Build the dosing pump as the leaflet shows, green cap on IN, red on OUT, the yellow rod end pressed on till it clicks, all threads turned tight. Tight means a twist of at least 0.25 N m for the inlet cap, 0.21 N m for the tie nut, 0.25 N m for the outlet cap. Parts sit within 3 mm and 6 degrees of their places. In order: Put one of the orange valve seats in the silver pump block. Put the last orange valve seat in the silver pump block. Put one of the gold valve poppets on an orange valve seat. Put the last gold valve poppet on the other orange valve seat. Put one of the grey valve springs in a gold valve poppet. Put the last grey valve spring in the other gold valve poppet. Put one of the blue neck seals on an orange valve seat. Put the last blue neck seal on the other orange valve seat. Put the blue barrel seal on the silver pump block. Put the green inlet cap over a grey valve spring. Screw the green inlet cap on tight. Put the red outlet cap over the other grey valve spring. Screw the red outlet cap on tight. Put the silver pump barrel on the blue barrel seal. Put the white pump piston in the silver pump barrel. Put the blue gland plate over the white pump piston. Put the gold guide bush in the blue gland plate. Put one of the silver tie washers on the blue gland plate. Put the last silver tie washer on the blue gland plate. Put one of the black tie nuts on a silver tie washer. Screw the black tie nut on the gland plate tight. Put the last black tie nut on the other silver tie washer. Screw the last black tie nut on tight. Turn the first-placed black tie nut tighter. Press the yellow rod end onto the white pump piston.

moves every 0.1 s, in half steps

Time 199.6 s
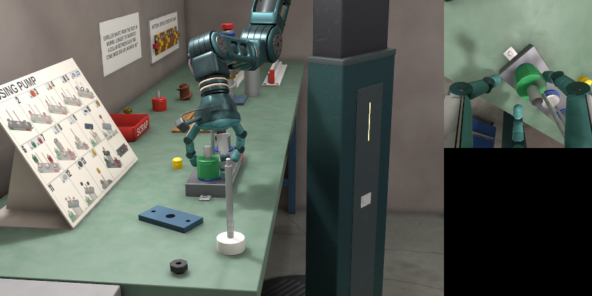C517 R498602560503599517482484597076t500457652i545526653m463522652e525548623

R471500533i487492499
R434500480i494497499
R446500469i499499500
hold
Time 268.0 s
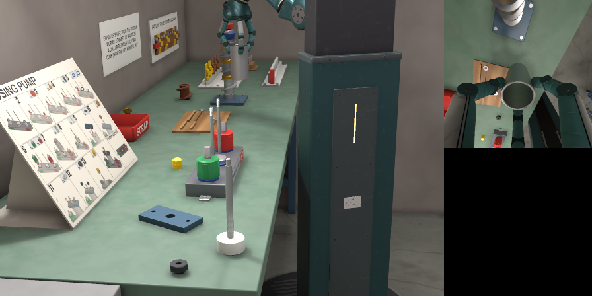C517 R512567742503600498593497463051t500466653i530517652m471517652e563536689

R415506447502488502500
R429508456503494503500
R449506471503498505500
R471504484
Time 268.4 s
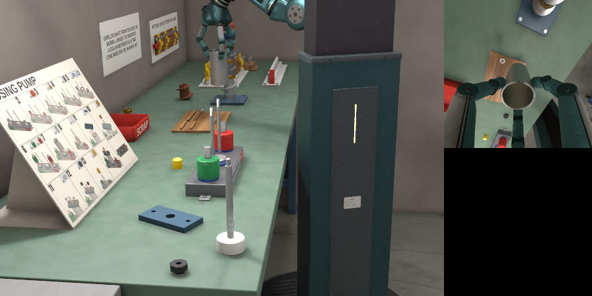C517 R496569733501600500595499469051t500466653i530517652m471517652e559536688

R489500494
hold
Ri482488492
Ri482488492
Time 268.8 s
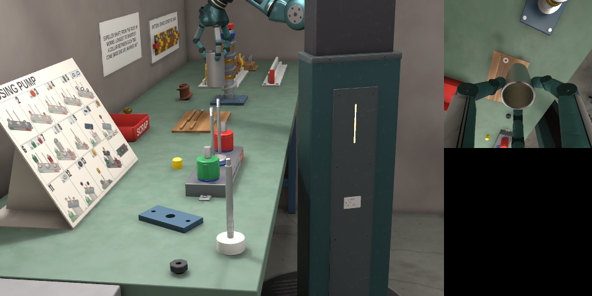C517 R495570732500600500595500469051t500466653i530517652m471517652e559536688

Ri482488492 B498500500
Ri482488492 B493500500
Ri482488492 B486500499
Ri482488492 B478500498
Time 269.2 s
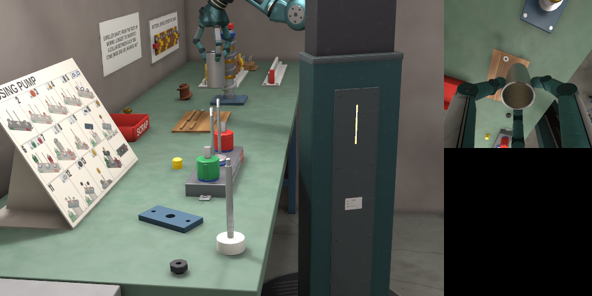C517 R495570730500600500595499469051t500466653i530517652m471517652e560536685

Ri482488492 B470500496
Ri482488492 B463500495
Ri482488492 B456500495
R501494496i482488492 B450500495
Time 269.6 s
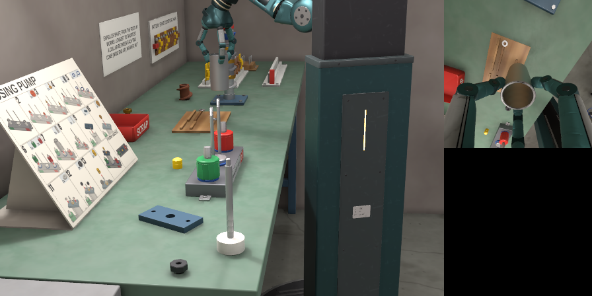C517 R498570715500600500595500468051t500466653i530517652m471517652e562536670

Ri482488492 B445501495
Ri482487492 B441501495
Ri482487492 B437500497
Ri482487492 B433500497
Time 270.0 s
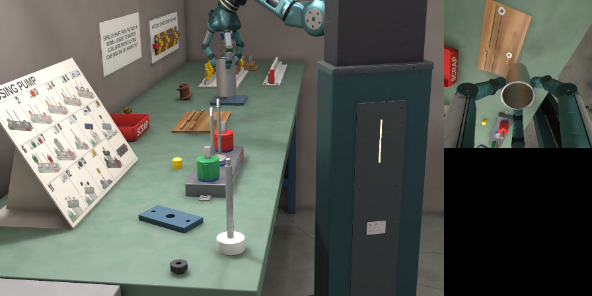C517 R503570691500600500594500467051t500466653i530517652m471517652e567536645

Ri482487492 B430501495
Ri482487492 B429501495
Ri482487492 B429500497
Ri482487492 B429500497
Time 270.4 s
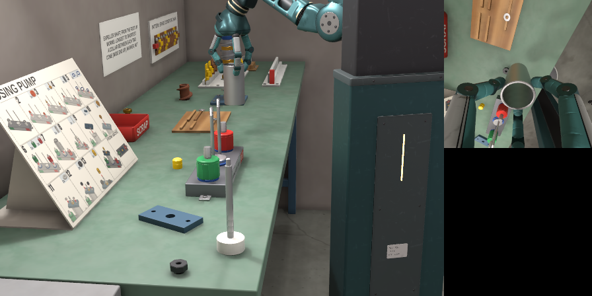C517 R508570661500600500594500466051t500466653i530517652m471517652e572536615

Ri482487492 B429500495
Ri482487492 B431500495
Ri482487492 B434500496
Ri482487492 B437500495
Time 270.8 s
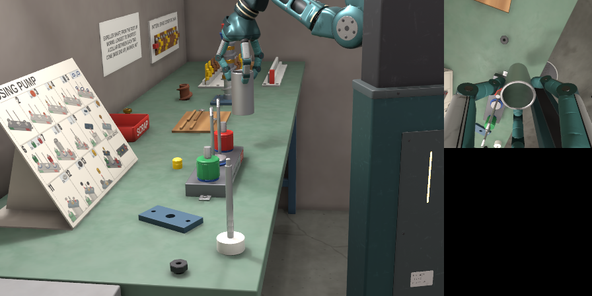C517 R513570632500600500594500465051t500466653i530517652m471517652e576536585

Ri482487492 B441501496
Ri482487492m518489492 B446500496
Ri482487492m518489492 B452500498
Ri482487492m518489492 B457500498
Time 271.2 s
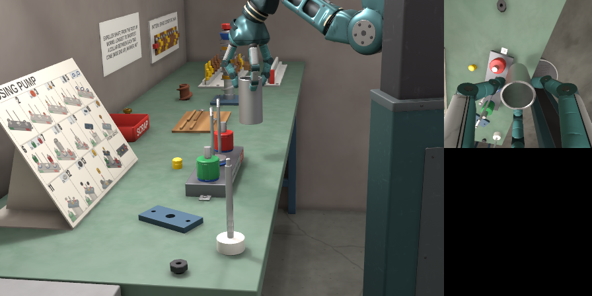C517 R517569609500600500593500464051t500466653i530517652m471517652e579536561

Ri482487492m518489492 B464500497
Ri482487492m518489492 B471500498
Ri482487492m518489492 B478500498
Ri482487492m518489492 B486500499
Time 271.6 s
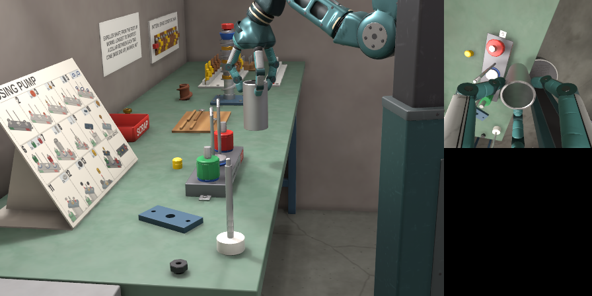C517 R519569596500600500593500463051t500466653i530517652m471517652e581536548

Ri482487492m518489492 B494500500
Ri482487492m518489492
Ri482487492m518489492
Ri482487492m518489492
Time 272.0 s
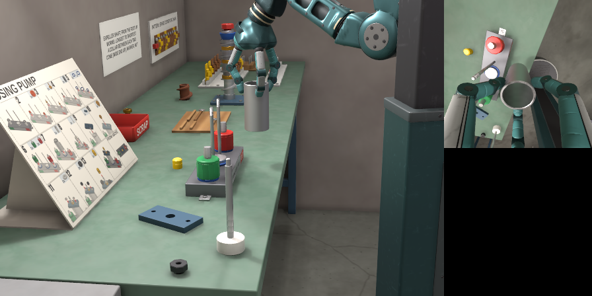C517 R519570595500600500593500463051t500466653i530517652m471517652e581536547

Ri482487492m518489492
Ri482486492m518489492
Ri482486492m518489492
Ri483486492m518489492
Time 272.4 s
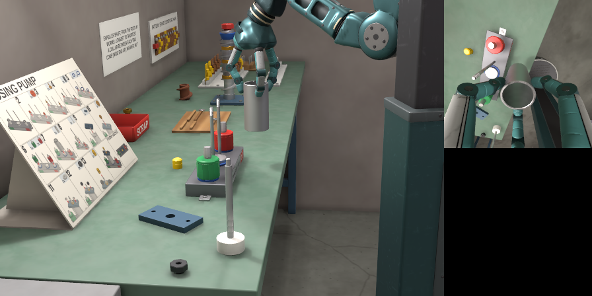C517 R519570595500600500593500463051t500466653i530517652m471517652e581536547

Ri483486492m518489492
Ri483486492m518489492
R500496498i483486492m518489492
R494504487500496500500i483486492m518489492
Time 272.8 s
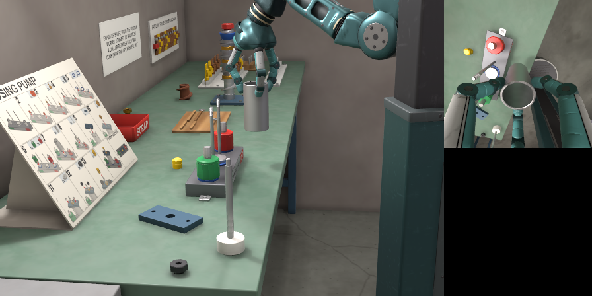C517 R519570595500600500593500463051t500466653i530517652m471517652e581536547

R485514476498490500500i483486492m518489492
R474526460498482502500i483486492m518489492
R461536448500476502500i483486492m518489492
R457534451500478500500i483486492m518489492
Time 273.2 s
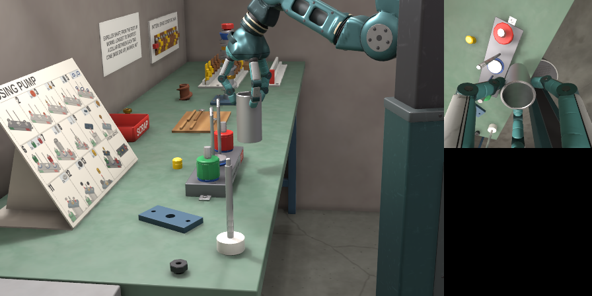C517 R513576587500600499597500475051t500466653i530517652m471517652e581536545

R456522469502484500500i483486492m518489492
R447510492502490500500i483486492m518488492
R436506507i483486492m518488492
R440504511i483486492m518488492
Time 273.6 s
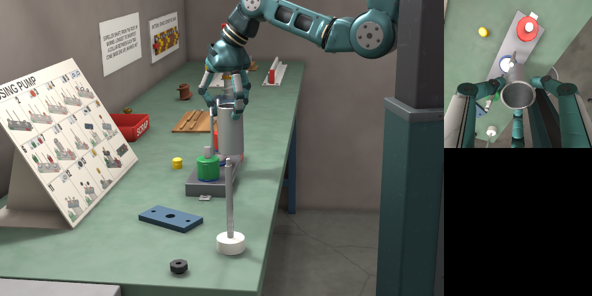C517 R502580584501600500598499483051t500466653i530517652m471517652e574534547

R454504509i483486492m518488492
R473500504i483486492m518488492
Ri483486492m518488492
Ri483486492m518488492
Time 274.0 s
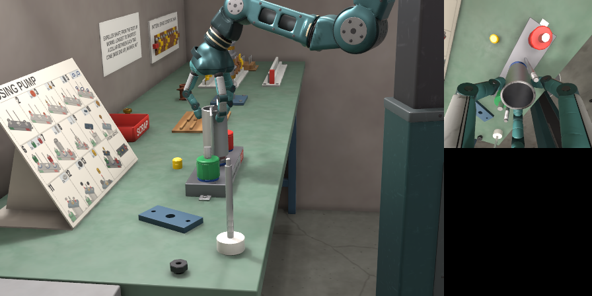C517 R495581585501600500598499483051t500466653i530517652m471517652e569533550

Ri483486492m518488492
Ri483486492m518488492
Ri483485492m518488492
Ri483485492m518488492
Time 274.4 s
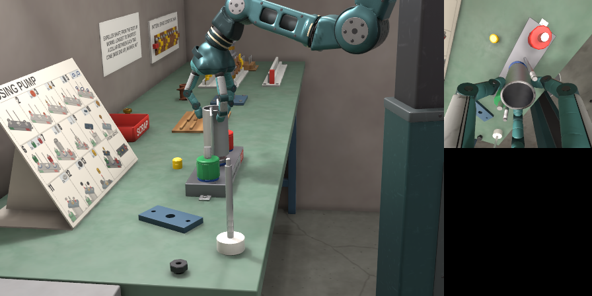C517 R495581585501600500598499483051t500466653i530517652m471517652e569533550

R498498500i483485492m518488492
R498502500i483485492m518488492
R500506500i483485492m518488492
R502510500i483485492m518488492
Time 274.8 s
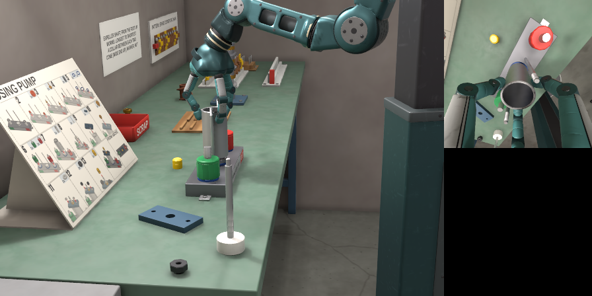C517 R495582585501600500598499483051t500466653i530517652m471517652e569533550

R500514500i483485492m518488492
R500516500i483485492m518488492
R500516498i483485492m517488492
R502512500i483485493m517488493
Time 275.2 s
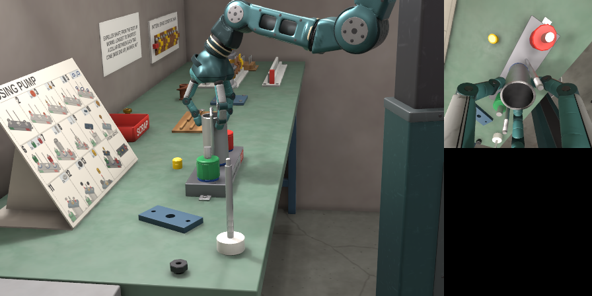C517 R494586585500600500598500482051t500466653i530517652m471517652e569533550

Ri483485492m517488493
R502508500i483485493m517488494
R500502500i483485492m517488493
R500498500i483485493m517488494
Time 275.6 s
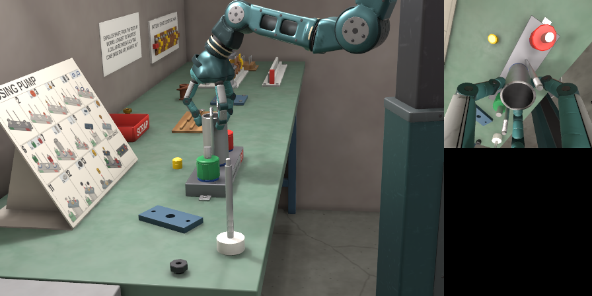C517 R495586585500600500598500483051t500466652i530517652m471517652e569533550

R500498500i483485492m517488493
Ri483485492m517488493
Ri483485492m518488493
Ri483485492m518488493
R500502500t500510497i490491496m511493496
Rt500502500i498498500m502499500
Rt500499500i501500500m499500500
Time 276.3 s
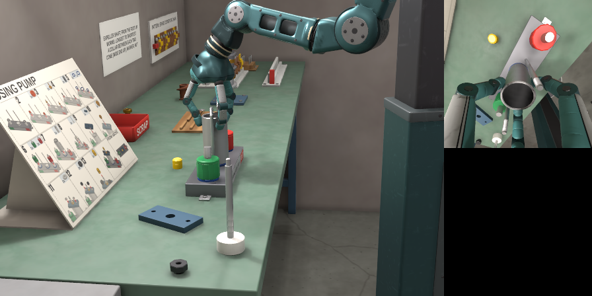C517 R495586585500600500598500483053t500466653i530518652m470517652e569533550

Rt500498500i501501500m499501500
Rt500498500i501501500m499501500
Rt500498500i502501500m498501500
Rt500495500i504503500m496503500
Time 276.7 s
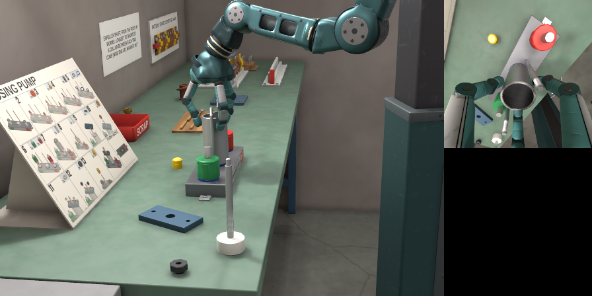C517 R495586585500600500598500483058t500463653i533519652m468519652e569533550

hold
Ri502501500
hold
R500494500
R500480500
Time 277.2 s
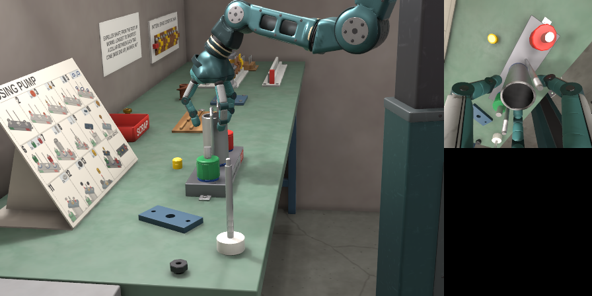C517 R495586585501600500598499483066t500459653i536521652m464521652e569533550

R500468500
R500462500
R500468500
R500482500
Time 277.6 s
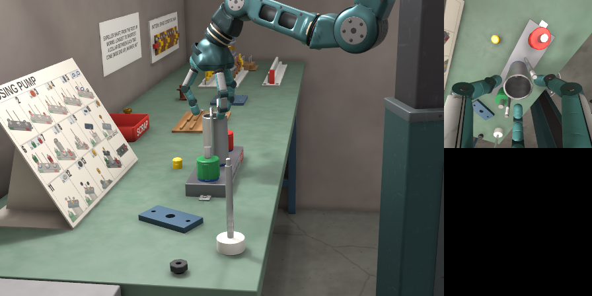C517 R495579585500600500598500483066t500459653i536521652m464521652e568533550

hold
hold
R500484498500498500500t500502499i499499500m501499500
R501466492500492500500t500508499i494497500m506497500
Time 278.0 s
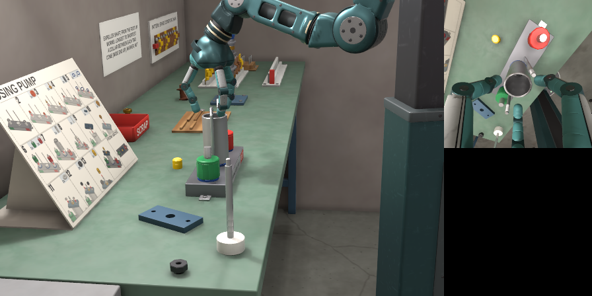C517 R495577585500600500599500483065t500459653i535520652m464521652e568532550

R504458470500484502500t500512500i490494500m510494500
R506460446500478502500t500511500i490494500m510494500
R509468423500472502500t500511500i490494500m510494500
R510476406500468500500t500505500i495497500m508495500
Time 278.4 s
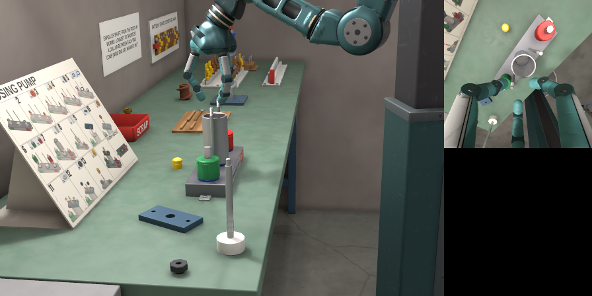C517 R496568575499600500600501499040t500473652i525514652m475514652e570533547

R509482398500466500500t500504500i496498500m504498500
R507484398500466500500t500501500i499499500
R507486398500466498500t500505499i494496498m505497498
R505486400498466498500t500502500i499499500m502499500
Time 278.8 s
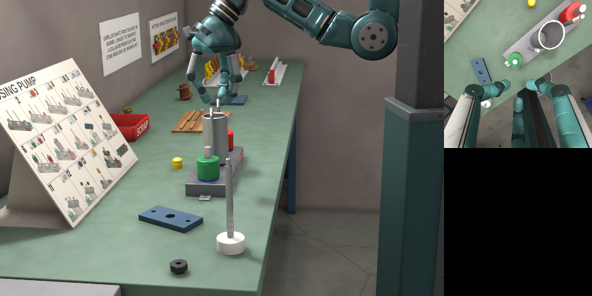C517 R498565552499600501597501524030t500477652i521512652m480512652e573535541

R501486397498464498500t500503499i496498499m504498499
R497486396498464498500t500508497i490494496m510494496
R497486398498466498500t500499501i500500501m499501501
R497488398498466500500
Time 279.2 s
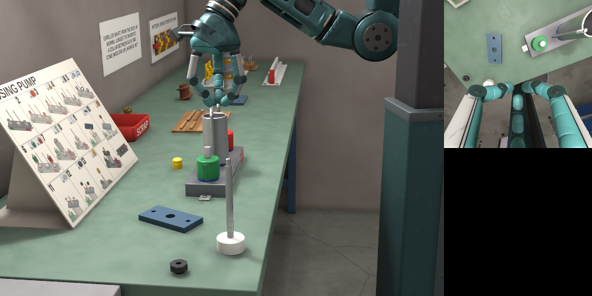C517 R498562530500600501587499549016t500483650i514508650m487508650e571534537

R497496398498466500500t500495502
R499504397498466498500
R503514399498466500500
R508524402498468500500
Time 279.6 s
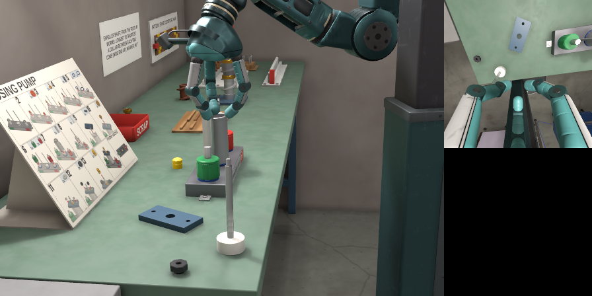C517 R497562508501600501572499570027t500478652i519511652m481511653e568533531

R511530409498480500500
R512530417498492502500
R509526437
R508520461
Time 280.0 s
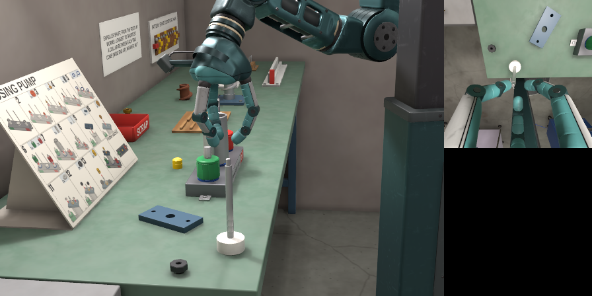C517 R500569490500600501565499576027t500478652i519511653m481511653e568533527

R503510480
hold
hold
R500500502
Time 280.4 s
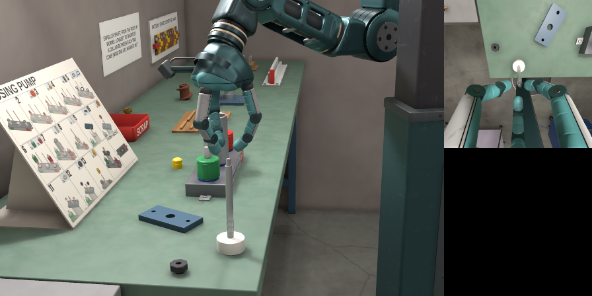C517 R500570487500600500565500576027t500478652i519511653m481511653e569533526

R502502502
R502512500
R504526503
R506544503500498500500
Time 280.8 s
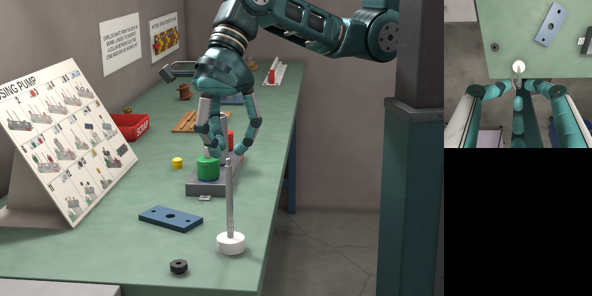C517 R500573488500600500565500576027t500478652i519511653m481511653e570533527

R506554503
R504552503
R504544503
R502534500
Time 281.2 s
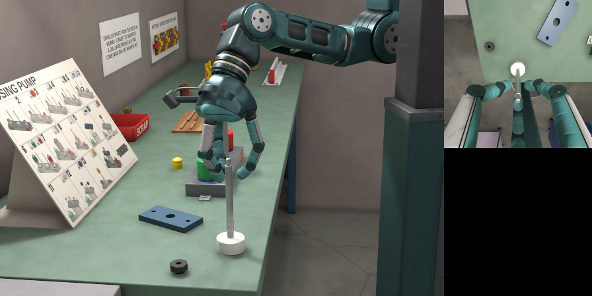C517 R501584488500600500564500577027t500478652i519511653m481511653e573534528

R502522500
R500510500
hold
hold
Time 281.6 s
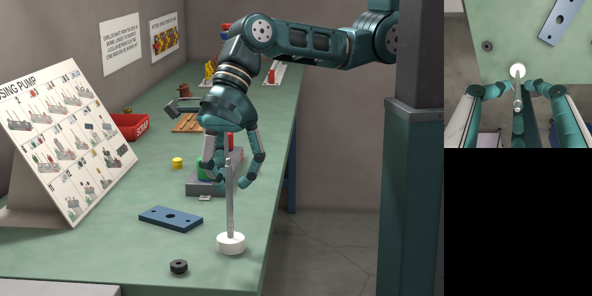C517 R501587488500600500564500577027t500478652i519511653m481511653e573534528

hold
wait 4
Rt500505500i496497500m505497500
hold
Rt500505500i495497500
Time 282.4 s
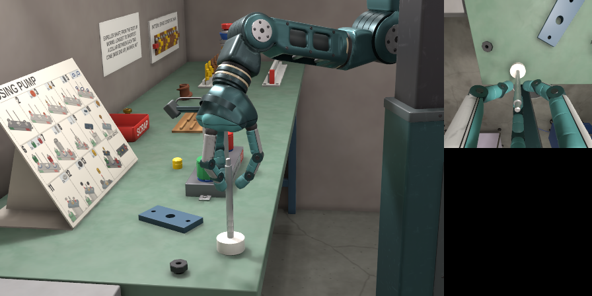C517 R501587488500600500564500577019t500482652i516509653m485509653e573534528

Rt500505500i495497500m505497500
Rt500505500i495497500m505497500
Rt500505500i495497500m505497500
Rt500505500i495497500m505497500
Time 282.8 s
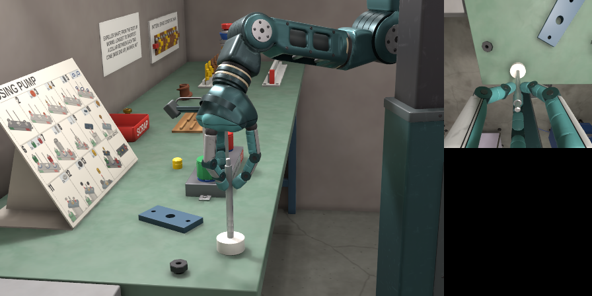C517 R501587488500600500564500577009t500487653i511506653m489507653e573534528

Rt500501499i498499499m502499499
R500500500t500506496i492495494m509495494
Rt500512493i485491489m516491489
Rt500516492i481489487m520489487
hold
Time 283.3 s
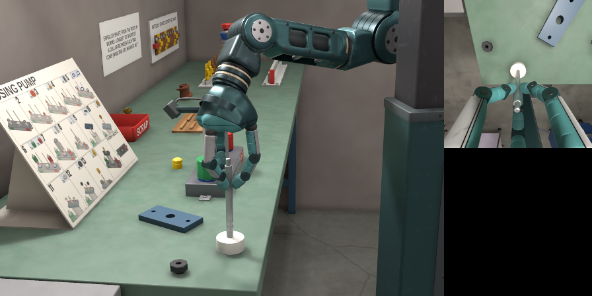C517 R501587488500600500564500577006t500488652i509505652m490506652e573534528

R500488500
R500472500
R498452512500504502500
R497436532500510500500
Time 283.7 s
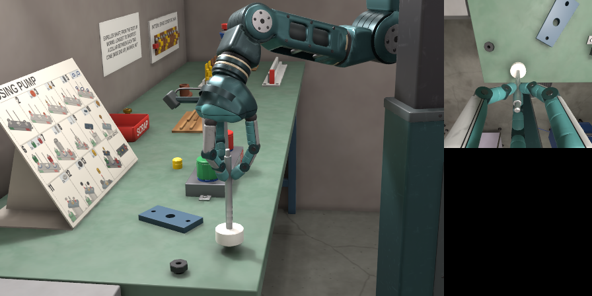C517 R501581489499600500565501576006t500488652i509505652m490506652e573534528

R498430556500516500500
R495430574502524500500
R494436586502528498500
R491440590503530496500
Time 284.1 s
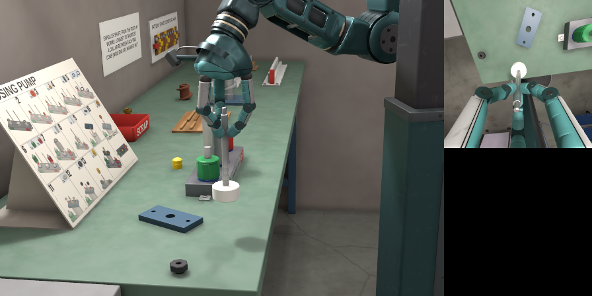C517 R500567504499600500576500565006t500488652i509505652m490506652e573535531

R488444593505530497500
R486446593505530497500
R486448595505530497500
R486450597505530497500
